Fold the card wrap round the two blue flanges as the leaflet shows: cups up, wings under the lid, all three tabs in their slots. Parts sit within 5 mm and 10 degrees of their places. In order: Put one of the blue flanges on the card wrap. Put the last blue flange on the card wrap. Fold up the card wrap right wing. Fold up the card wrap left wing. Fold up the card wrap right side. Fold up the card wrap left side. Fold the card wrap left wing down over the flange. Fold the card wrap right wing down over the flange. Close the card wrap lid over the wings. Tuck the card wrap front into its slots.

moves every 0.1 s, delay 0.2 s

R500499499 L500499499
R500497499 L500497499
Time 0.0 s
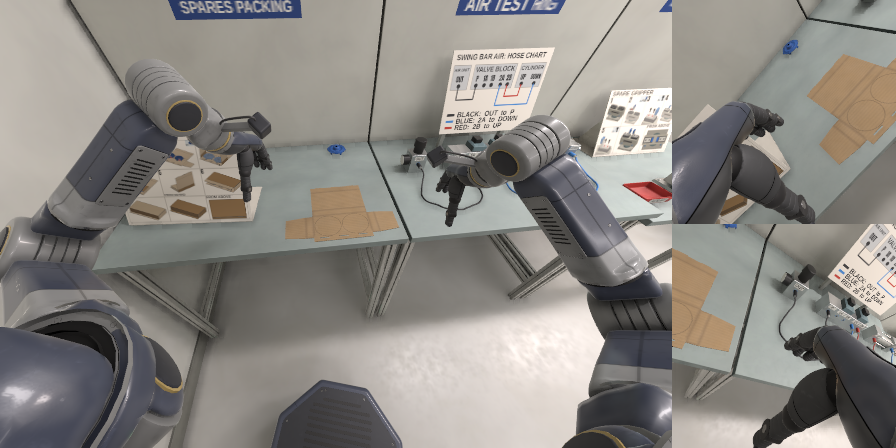C548 R567592348500600500516500599096t515488623i521606624m504606625r487607622l472604602e612582277 L457579354500600500484500401096t515512623i521394624m504394625r487393622l472396602e394569297

R500490499e500491500 L500490499e501491501
R500482499e500482500 L500482499e500482500
R500476498e500478501 L500476498e501478501
R500475498e499478502 L500475498e501478502
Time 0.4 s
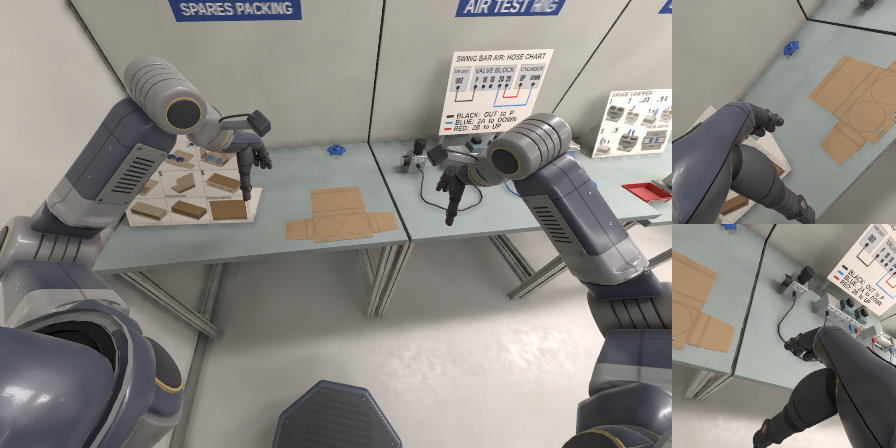C548 R567592348500600500516500599096t515488623i521606624m504606625r487607622l472604602e612582277 L456578354500600500484500401096t515512623i521394624m504394625r487393622l472396602e394569296

R500476499e499478502 L501476499e501478502
R501479499e500480501 L500479499e501479501
R501483499e500483500 L500482499e500483500
R500485499e500484499 L500485498e500485500
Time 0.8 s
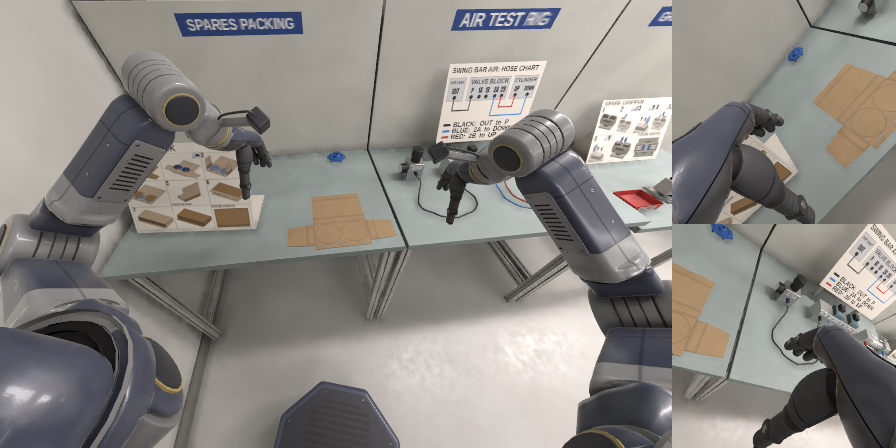C548 R567590348500600500516500599096t515488623i521606624m504606625r487607622l472604602e612581277 L457577354500600500484500401096t515512623i521394624m504394625r487393622l472396602e394568297

R500490498e500488498 L500490498e500489499
R500496498
hold
hold
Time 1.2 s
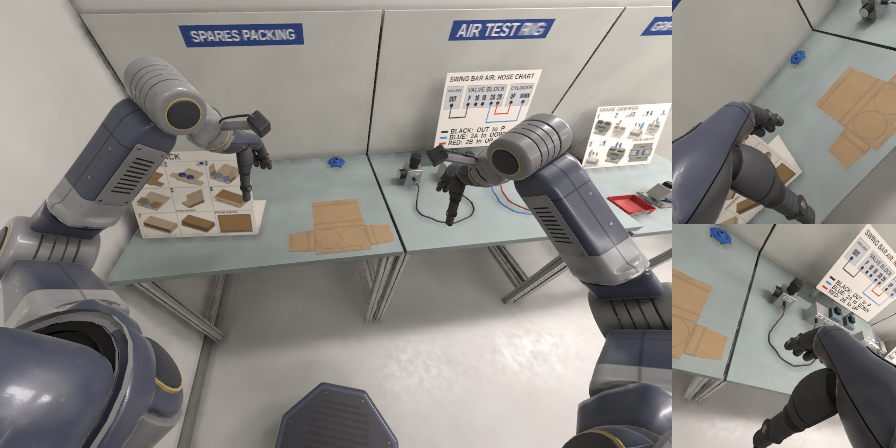C548 R567592348500600500516500599096t515488623i521606624m504606625r487607622l472604602e612582277 L456579354500600500484500401096t515512623i521394624m504394625r487393622l472396602e394569297

hold
hold
B502500501
B506501503
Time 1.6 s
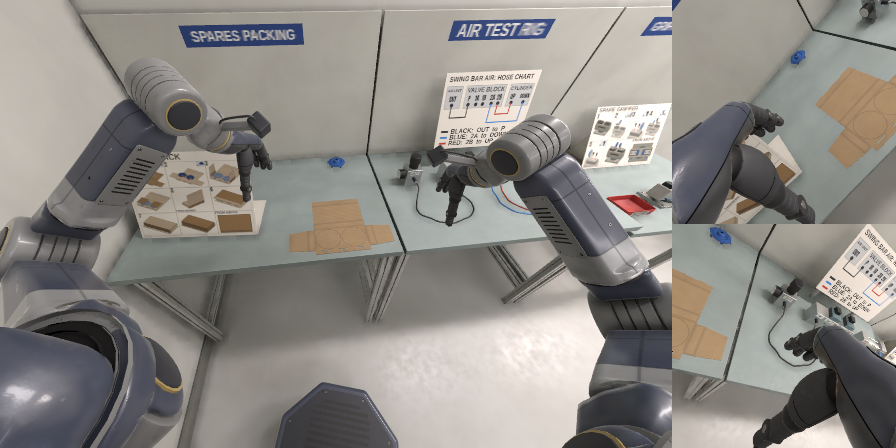C548 R567592348500600500516500599096t515488623i521606624m504606625r487607622l472604602e612582277 L456578354500600500484500401096t515512623i521394624m504394625r487393622l472396602e394569296

B513502506
B521504509
B528505512
B533506515
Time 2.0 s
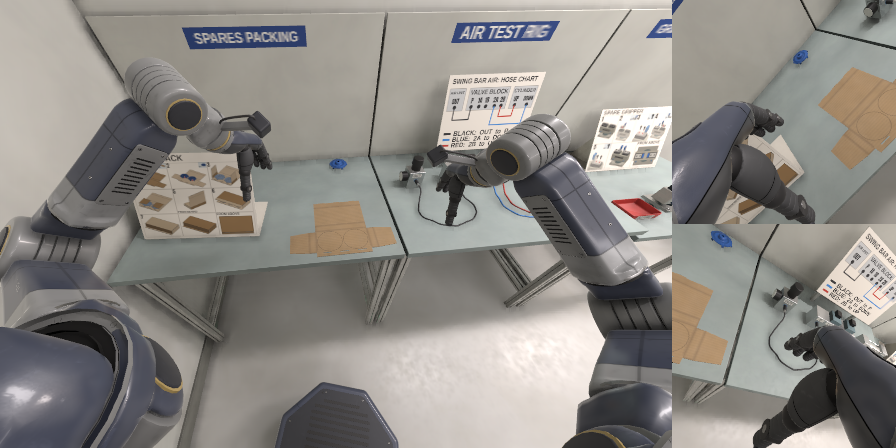C548 R567591349500600500516500599096t515488623i521606624m504606625r487607622l472604602e611582279 L456578355500600500484500401096t515512623i521394624m504394625r487393622l472396602e394569298

B539507518
L500499498 B544508520
B547509522
B550509523
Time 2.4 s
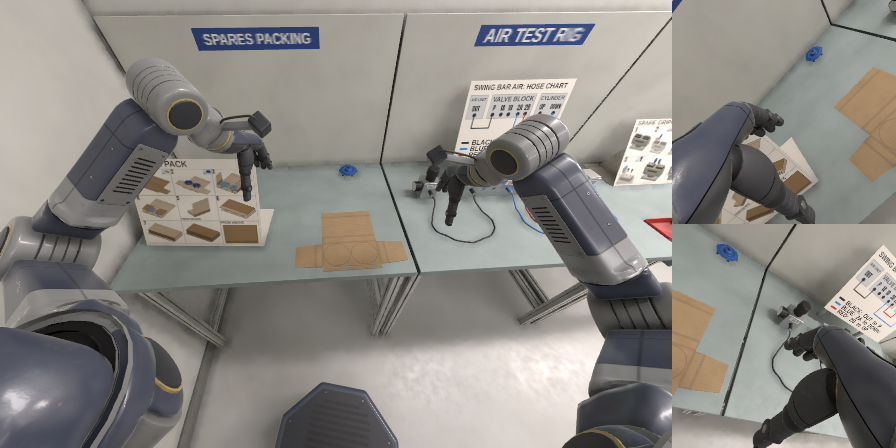C548 R567592349500600500516500599096t515488623i521606624m504606625r487607622l472604602e611582277 L456578354500600500484500401096t515512623i521394624m504394625r487393622l472396602e394569297

B553510524
B555510525
B556510525
B555510525
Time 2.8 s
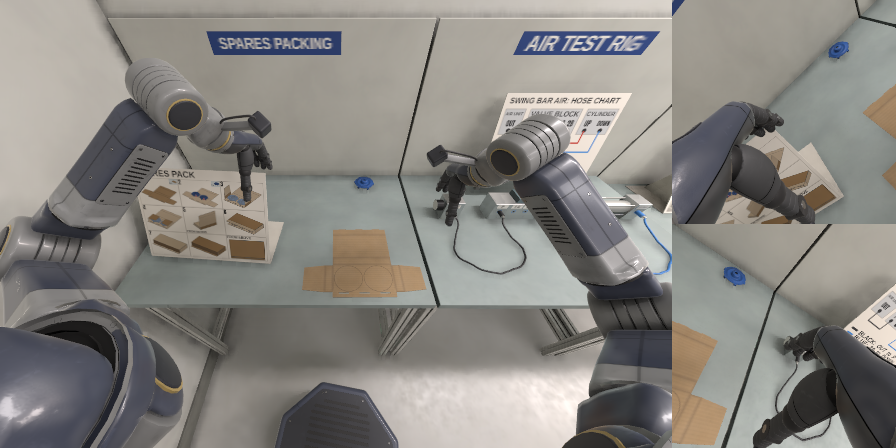C548 R567592348500600500516500599096t515488623i521606624m504606625r487607622l472604602e611582277 L457578354500600500484500401096t515512623i521394624m504394625r487393622l472396602e394569297

B553510525
B551510524
B549509522
B545508520
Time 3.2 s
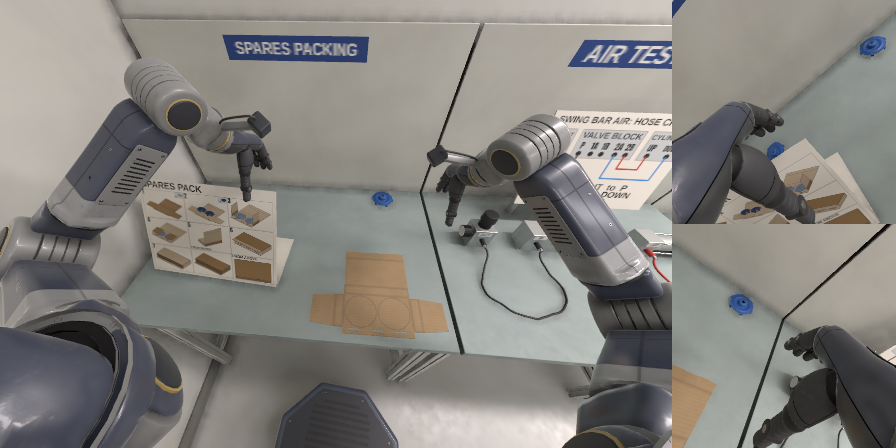C548 R567592348500600500516500599096t515488623i521606624m504606625r487607622l472604602e612582272 L456578354500600500484500401096t515512623i521394624m504394625r487393622l472396602e394569294

B540507518
B534506516
B529505514
B522504510
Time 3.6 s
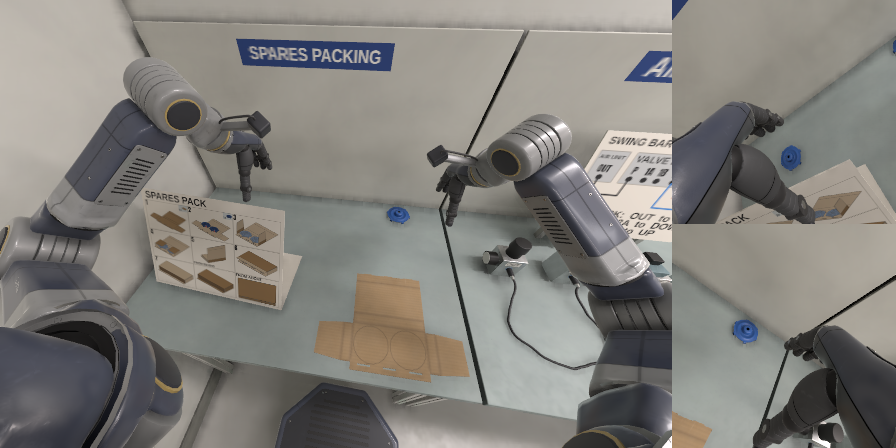C548 R567592348500600500516500599096t515488623i521606624m504606625r487607622l472604602e612582276 L456578353500600500484500401096t515512623i521394624m504394625r487393622l472396602e394569295

B515503507
B508501504
hold
hold
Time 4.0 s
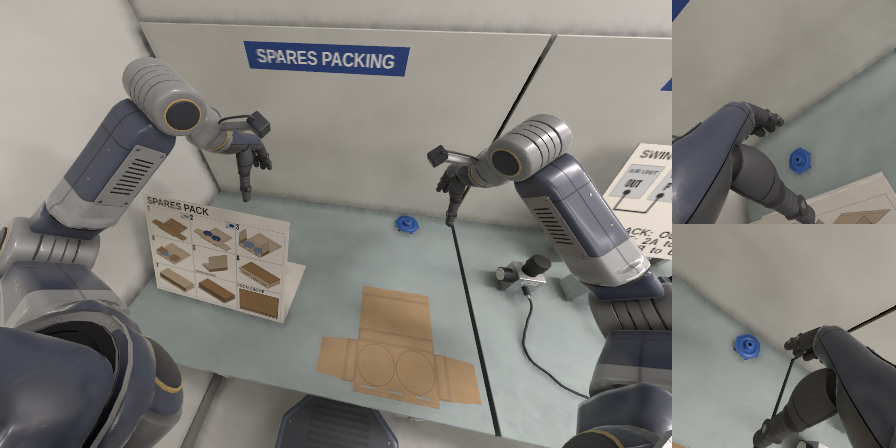C548 R567592347500600500516500599096t515488623i521606624m504606625r487607622l472604602e612582275 L456578353500600500484500401096t515512623i521394624m504394625r487393622l472396602e394569295

hold
hold
hold
hold
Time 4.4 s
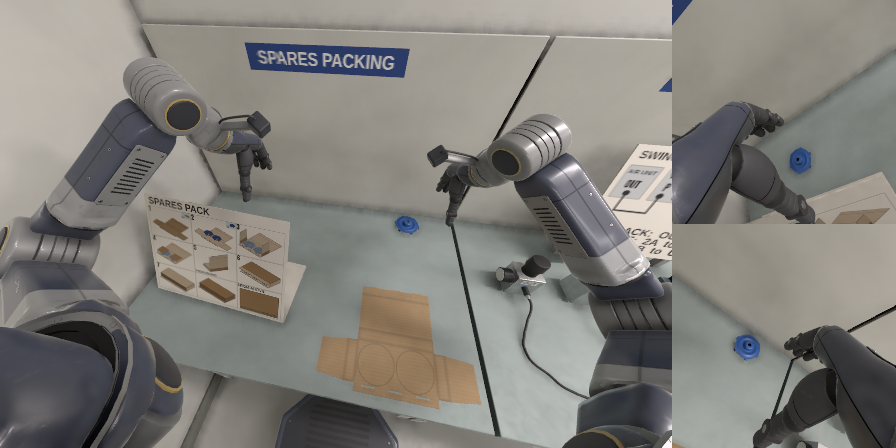C548 R567591348500600500516500599096t515488623i521606624m504606625r487607622l472604602e612582277 L456578354500600500484500401096t515512623i521394624m504394625r487393622l472396602e393569297

hold
hold
hold
Ri499500500m500495500r500499500
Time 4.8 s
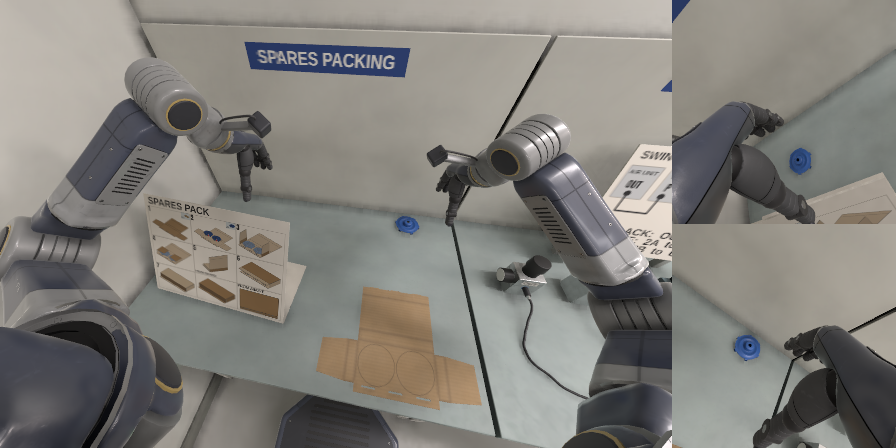C548 R567592348500600500516500599096t515488623i521606624m504606625r487607622l472604602e612582277 L457578354500600500484500401096t515512623i521394624m504394625r487393622l472396602e394569297

Ri497500500m500471496r500482501l500495503
Ri495500500m501446477r501452490l503467506
Ri495500500m502447460r502437461l507440489
Rm502468455r502456449l507442460
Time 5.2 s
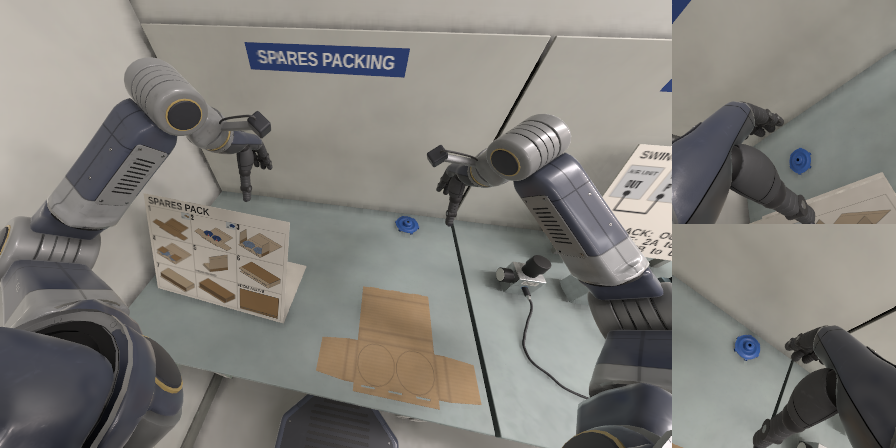C548 R567592348500600500516500599087t515488623i518605624m504576620r488585622l472595607e612582277 L457578354500600500484500401096t515512623i521394624m504394625r487393622l472396602e394569297

Rr501482461l502470454
Rr501498480l500494469
Rm500500496l501501489
Rm500500499r500500495l501500496
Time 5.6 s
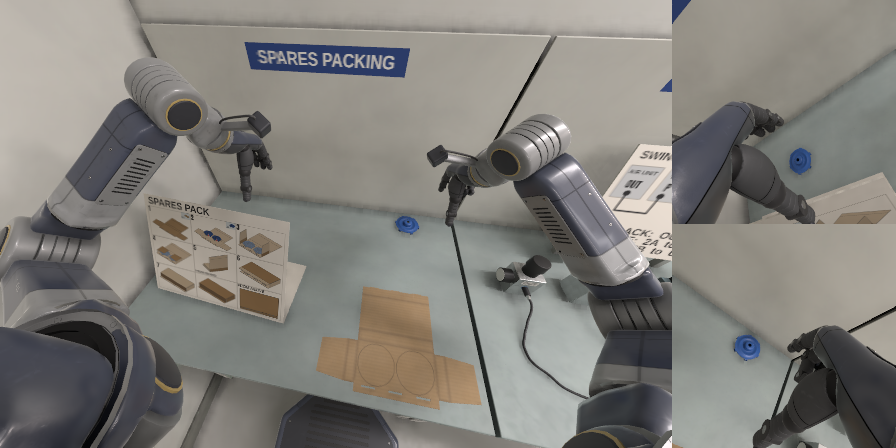C548 R567592348500600500516500599072t515488623i515605624m506544576r490540571l478539564e612582277 L457578354500600500484500401096t515512623i521394624m504394625r487393622l472396602e394569297

Rr500500498
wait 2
Li499500500m500510500r500504501
Li497500500m500534493r500524499l501512505
Li495500500m501555471r501558481l504543504
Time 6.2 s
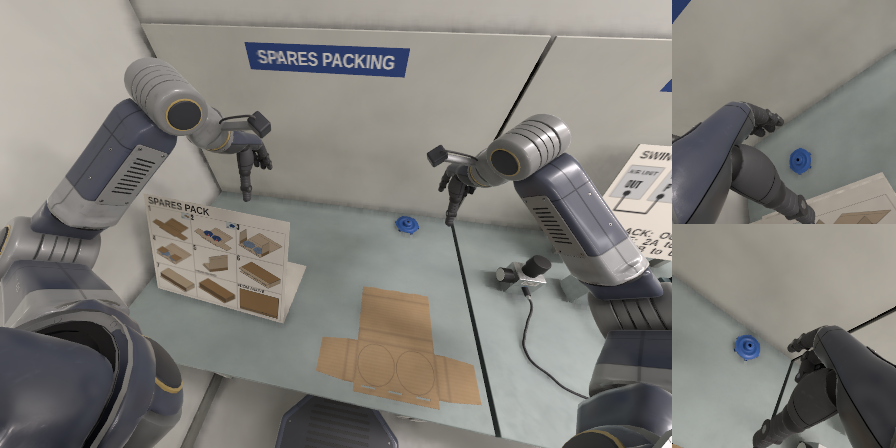C548 R567592348500600500516500599072t515488623i515605624m506544575r490540566l479539560e612582277 L457578354500600500484500401096t515512623i521394624m504396625r488394622l472396602e394569297

Li495500500m502549457r502560455l507563481
Lm502527461r503539450l506550456
Ll503523457
Lm500502493r501501488l500502475
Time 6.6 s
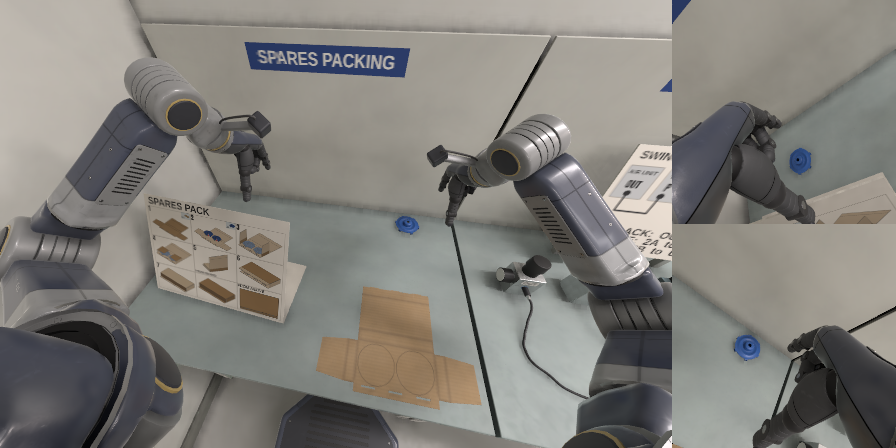C548 R567592348500600500516500599072t515488623i515605624m506544575r490540566l479539560e612582277 L457578354500600500484500401072t515512623i515395624m506455585r489460582l478459586e394569297

Lm500501495r500500496l500500494
Lm500500496r500499496l500499496
hold
R500500499t500501500i500498501 Lt500499500i500502501
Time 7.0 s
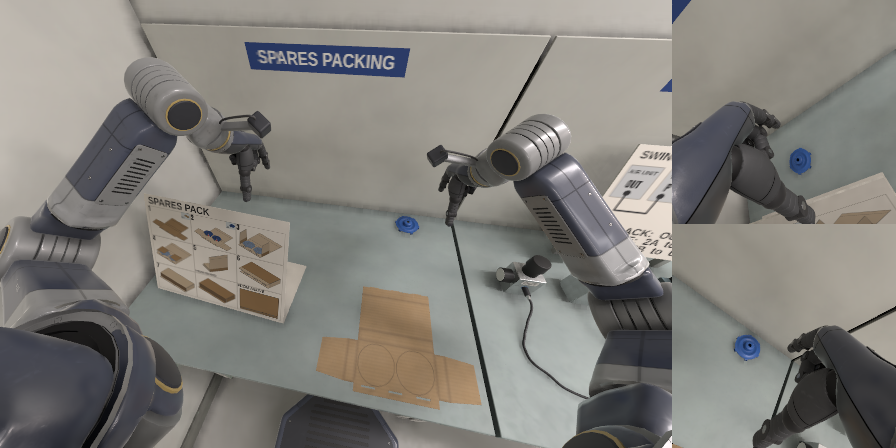C548 R567592348500600500516500599072t515488623i515605624m506544575r490540566l479539560e612582277 L457578354500600500484500401072t515512623i515395624m506457575r490461568l478462562e394569297

R500506504500501500500t500509502i500485502 L501500496t500491502i500515502
R501516511500504500500t500511501i500483499 L502500493t500488501i500517499
R502527518500506500500t500514500i500487497 L504501488t500486500i500513497
R502535524500508500500t500512495i500490487 L505501483t500489495i500510487
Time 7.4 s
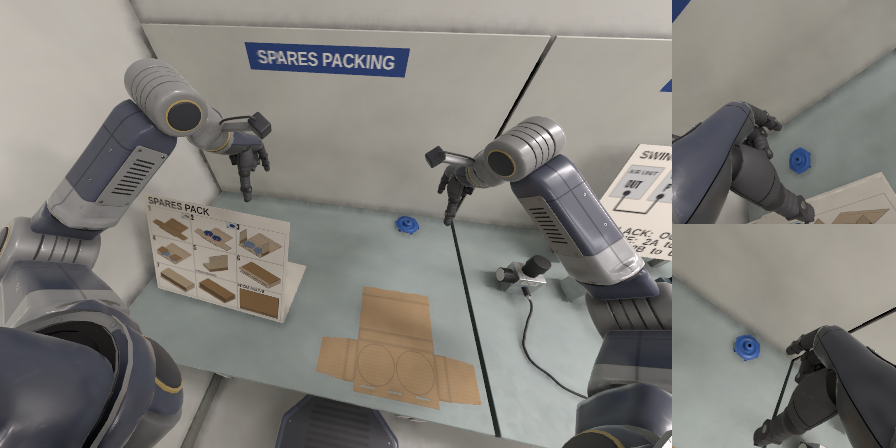C548 R567595351500600500519500598058t515495625i515592626m506544575r490540566l479539560e611584277 L457578353500600500484500401058t515505625i515408626m506456574r490460566l478461559e394569297

R502539527500509500500t500511489i501489484 L506501480t500489489i501511484e496497496
R502540527501509500500t501512484i501493489 L507501478t501488484i501507489e493488493
R502540527501509500500t500506490i500497494 L508501477t500493490i501503494e494487494
R502540528501509500500t500505492 L508501477t500495492e495489495
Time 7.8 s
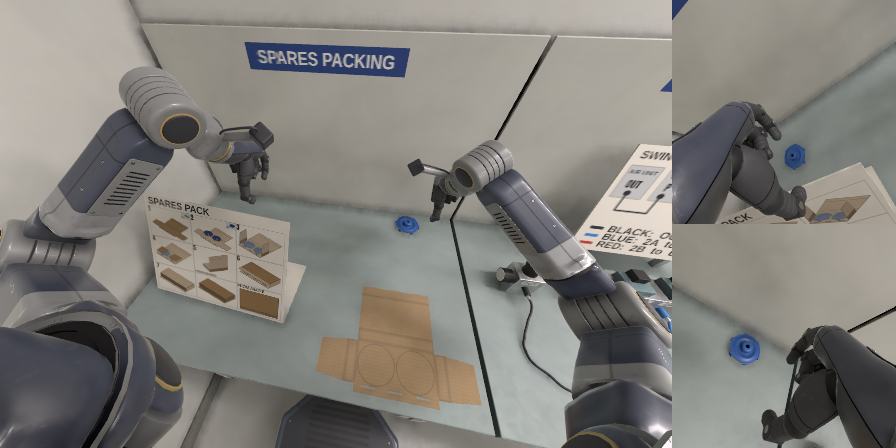C548 R568612362500600499531501595035t516511614i516578609m506544575r490540566l479539560e605590280 L460579345500600500484500401034t516489614i516422609m506456574r490460566l478461559e392568294

R503540528501509500500t499503500i500498499m500500499r500500499e483507512 L508502478t499498500i500503499r500500499e495486494
R503540528501509500500t500510499i501491498m500500497r500500497l500501498e481505513 L507502478t500491499i501509498m500500497r500500497l501500498e496487495
R503540528501509499500t500501499i500500499m500499500r500501500l500501500e478504515 L507501478t500499499i500500499m500501500r499500500l501500500e498492498
R502541528501509499500i500502500m500500501r500500501l500500501e474504516 L507501477i500497500m500500501r500500501l500500501e499492498
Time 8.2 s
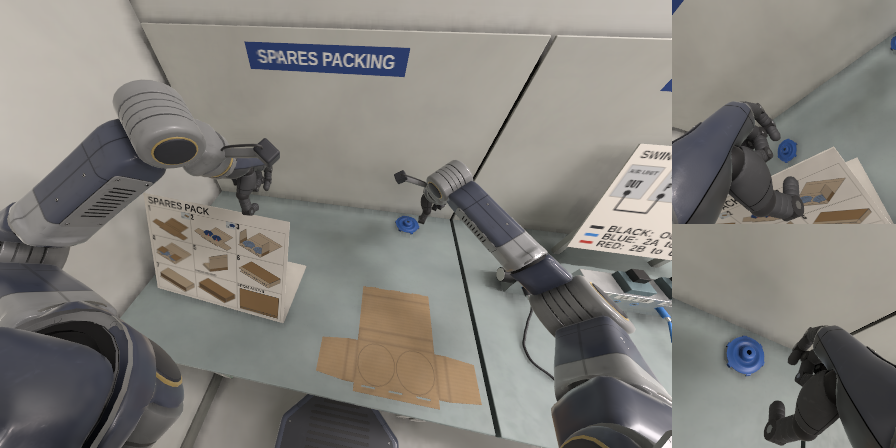C548 R569630375499600499544501590027t516518609i516575608m506544573r490540565l479539559e598593285 L463580335500600500484500401027t516483609i516426608m506456574r490460565l479461559e389562291

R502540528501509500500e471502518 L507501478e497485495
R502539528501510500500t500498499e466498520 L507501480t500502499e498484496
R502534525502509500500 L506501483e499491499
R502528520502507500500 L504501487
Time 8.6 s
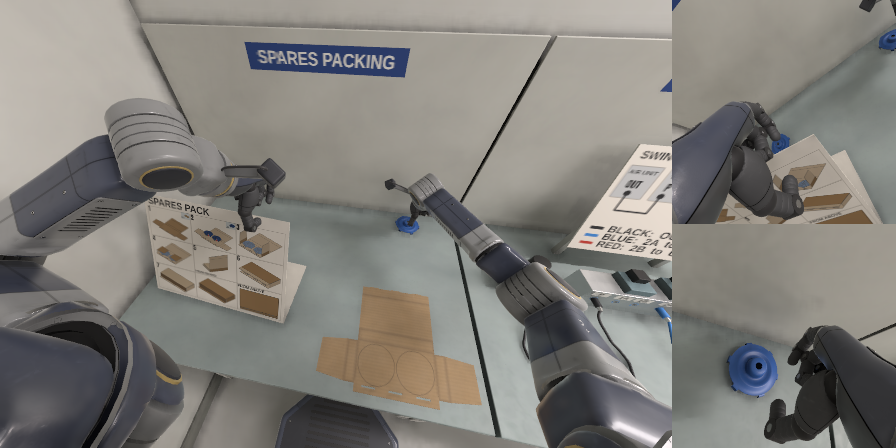C548 R570648388500600499556501583028t516517607i516577608m506544574r490540566l478539560e585593293 L466581326500600500484500401028t516483607i516423608m506456575r490460566l478461560e388556290

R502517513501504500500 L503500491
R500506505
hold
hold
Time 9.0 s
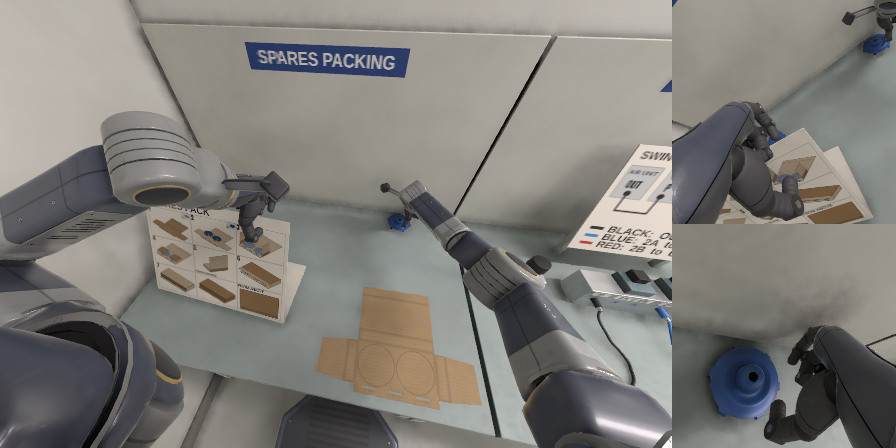C548 R571657394500600499561501579029t516517607i516577608m506544574r490540566l478539560e576592297 L467581323500600500484500401029t516483607i516423608m506456575r490460566l478461560e389555290

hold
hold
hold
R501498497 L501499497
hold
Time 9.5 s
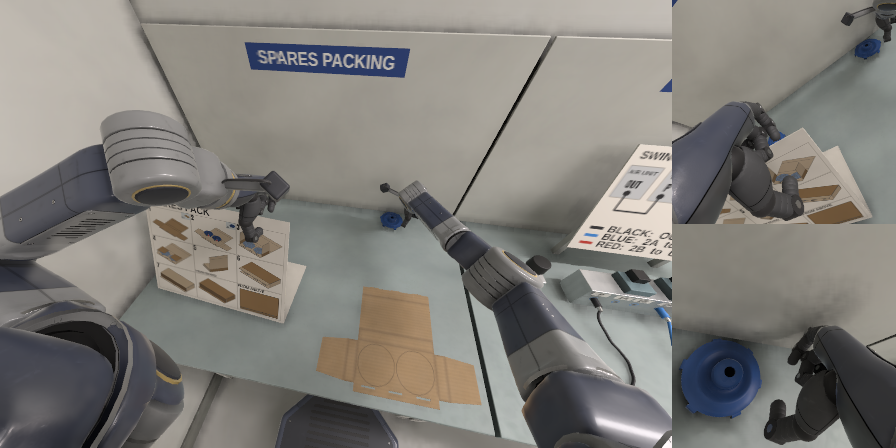C548 R571657394500600500561500579029t516517607i516577608m506544574r490540566l478539560e575592297 L467581323500600500484500401029t516483607i516423608m506456575r490460566l478461560e389555290

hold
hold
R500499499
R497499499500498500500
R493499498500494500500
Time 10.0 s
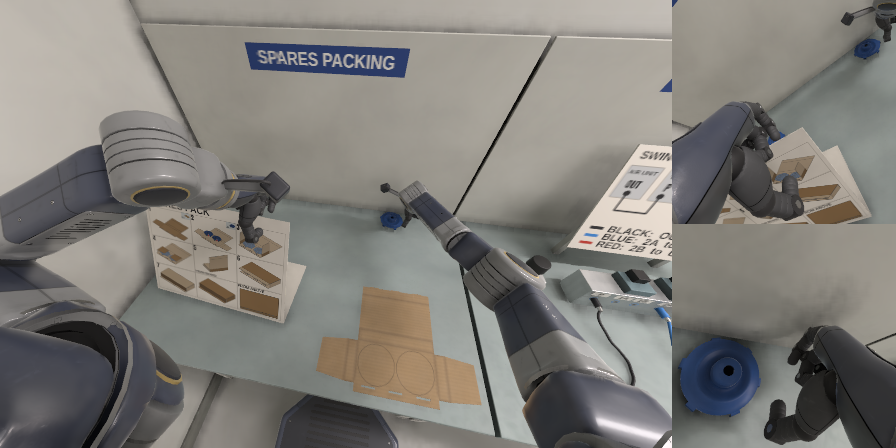C548 R571656394500600500561500579029t516517607i516577608m506544574r490540566l478539560e576592297 L467581322500600500484500401029t516483607i516423608m506456575r490460566l478461560e389555290

R488499497500489500500
R485499497501485500500
R482499497501483500500
R481500497500483500500
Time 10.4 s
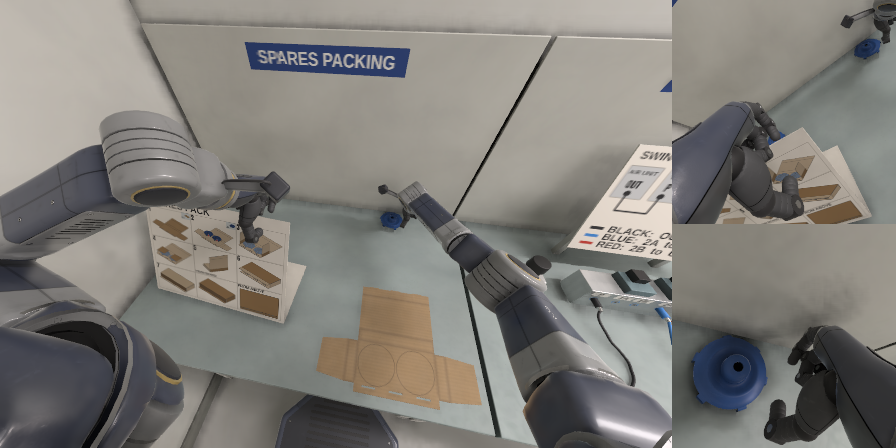C548 R567656394500600500551500586029t516517607i516577608m506544574r490540566l478539560e578594295 L467581322500600500484500401029t516483607i516423608m506456575r490460566l478461560e389555290

R481499498500483500500
R483500498500484501500
R487502498500488501500
R493505498500493500500
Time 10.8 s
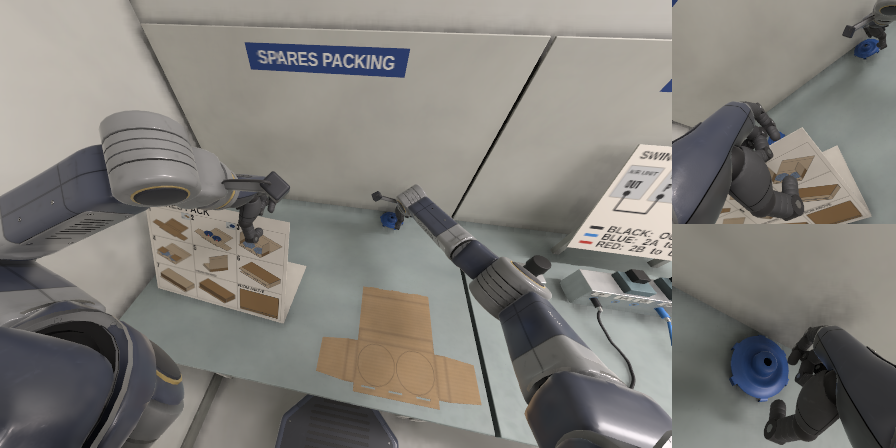C548 R558656393501600500527500596029t516517607i516577608m506544574r490540566l478539560e579596294 L467581322500600500484500401029t516483607i516423608m506456575r490460566l478461560e389555290

R497508498500497500500
R499510498
R499507497
R500502495
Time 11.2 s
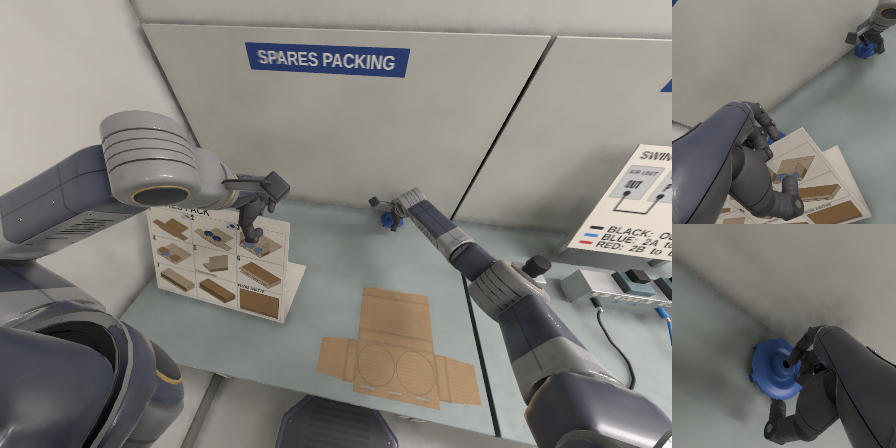C548 R555659393500600500518500598029t516517607i516577608m506544574r490540566l478539560e578597293 L467581322500600500484500401029t516483607i516423608m506456575r490460566l478461560e389555290

R499502492
R499502488e508503495
R499502485
R499502483i500500501
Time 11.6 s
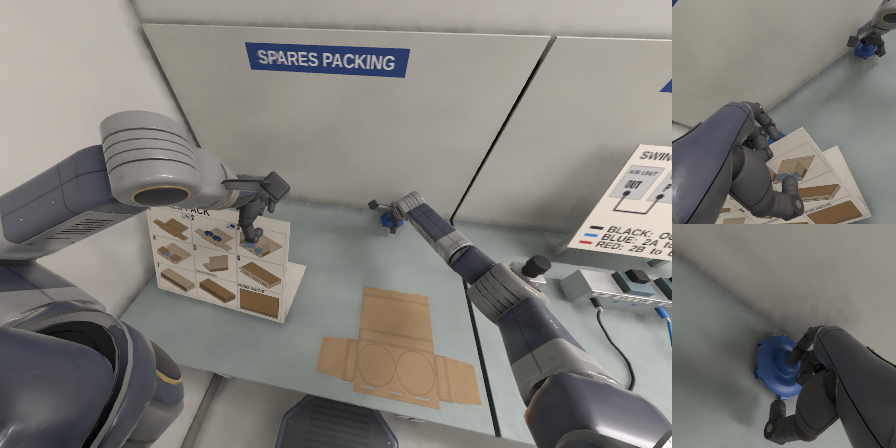C548 R554660392500600501518499598029t516517607i516577607m506544574r490540566l478539560e580599292 L467581322500600500484500401029t516483607i516423608m506456575r490460566l478461560e389555290

R499501485
R499499488
R499494494
R501490500
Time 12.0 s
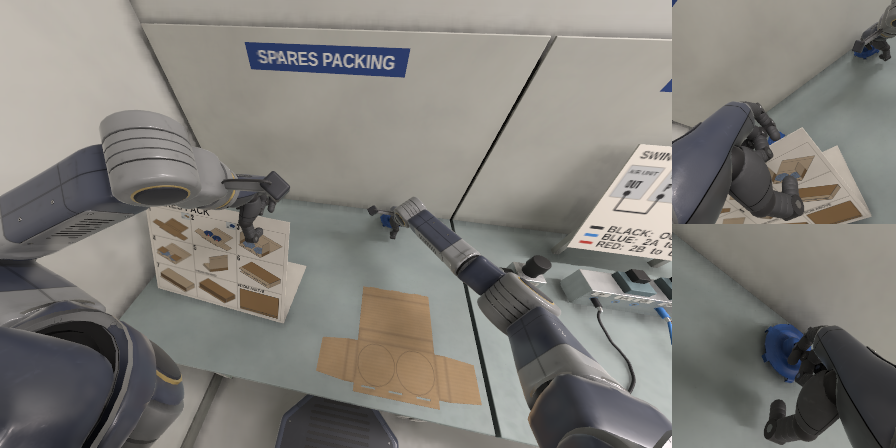C548 R554661386500600500518500598029t516517607i516577608m506544574r490540566l478539560e584602288 L467581322500600500484500401029t516483607i516423608m506456575r490460566l478461560e389555290

R502488510i500500499
R503491517
R503494512
R501497503
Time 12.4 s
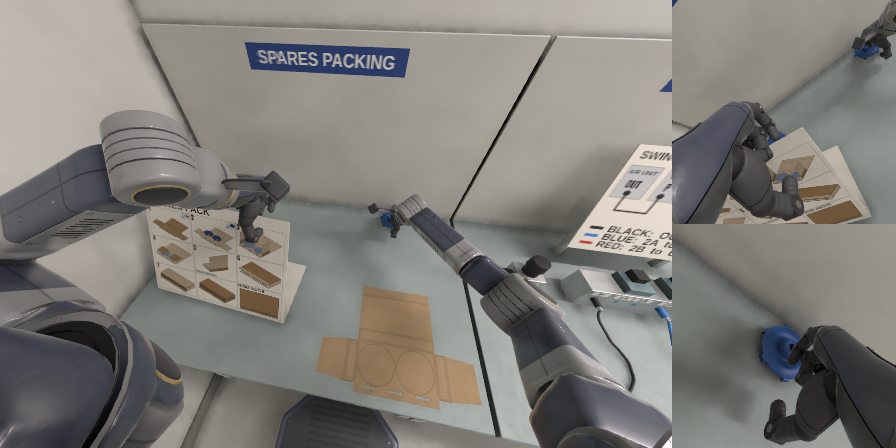C548 R554657388500600500518500598029t516517607i516577608m506544574r490540566l478539560e582599291 L467581322500600500484500401029t516483607i516423608m506456575r490460566l478461560e389555290

hold
hold
R501499500501503502500
R501499502502507503500
